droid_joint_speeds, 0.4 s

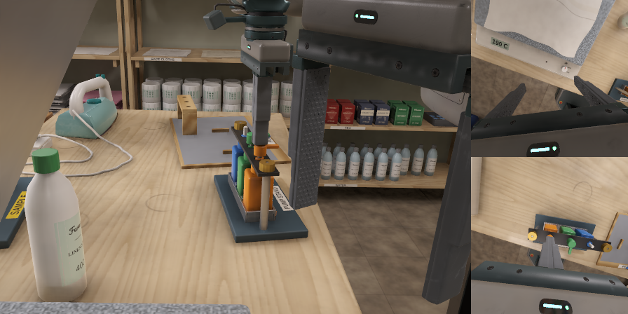R joints 92 -2 -84 94 -87 95 85, 493 152 1028, -1 0 -100, 21 -98 0, 0. L joints 112 86 -92 103 96 -109 49, 445 599 1109, 0 0 -100, 50 -86 0, 128. Torso joints 721. Base. Camera 545 895 1278, -1 -93 -36, -100 0 3

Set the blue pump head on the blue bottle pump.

[0.00, 0.00, 0.00, 0.00, 0.00, 0.00, 0.00, 1.00, 0.00, 0.00, 0.00, 0.00, 0.00, 0.00, 0.00, 0.00, 0.001, 0.000, 0.000, 0.000]
